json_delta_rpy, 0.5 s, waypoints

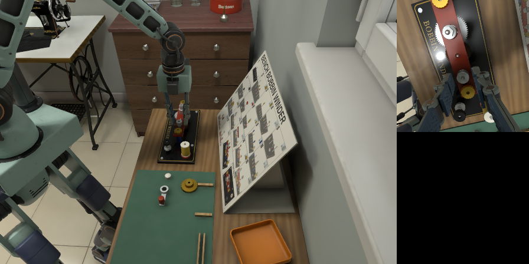R 331 360 886, -1 0 -100, 92 39 -1, 32. Base. Camera 766 -279 1512, -37 65 -67, 89 46 -4

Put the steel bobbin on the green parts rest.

{"arm": {"position": {"x": -0.3, "y": -0.2, "z": -4.8}, "rotation": {"roll": 0.1, "pitch": -0.1, "yaw": 0.0}, "grip": 0.00}, "base": {"forward": -0.2, "left": 0.0, "turn_left": 0.0}}
